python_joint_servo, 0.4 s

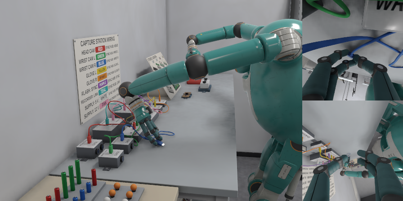R joints 67 91 -65 92 -33 77 16, 415 -308 1004, -12 74 -67, -97 7 25, 23, tips 0 -21 145, 12 19 147, -12 19 147. L joints 82 36 -88 30 -83 106 -80, 491 345 823, -56 19 -81, -6 -98 -19, 0, tips 0 9 143, 12 -16 148, -12 4 141. Torso joints 475. Base. Camera 229 1506 1275, 23 -94 -24, -97 -23 -3
right.servo_j([1.171, 1.586, -1.127, 1.598, -0.582, 1.340, 0.278])
right.gripper.move(0.023)
right.move_thumb(0.000, -0.021, 0.145)
right.move_index(0.012, 0.019, 0.147)
right.move_middle(-0.012, 0.019, 0.147)
left.servo_j([1.433, 0.621, -1.538, 0.531, -1.457, 1.843, -1.391])
left.gripper.move(0.000)
left.move_thumb(0.000, 0.009, 0.143)
left.move_index(0.012, -0.016, 0.148)
left.move_middle(-0.012, 0.004, 0.141)
torso.move(0.475)
base.move(0.000, 0.000, 0.000)

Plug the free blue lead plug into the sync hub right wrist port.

right.move_thumb(0.000, -0.020, 0.145)
right.move_middle(-0.012, 0.020, 0.147)
left.servo_j([1.451, 0.685, -1.527, 0.646, -1.443, 1.862, -1.332])
left.move_thumb(0.000, -0.015, 0.129)
left.move_index(0.012, 0.015, 0.133)
left.move_middle(-0.012, 0.015, 0.135)
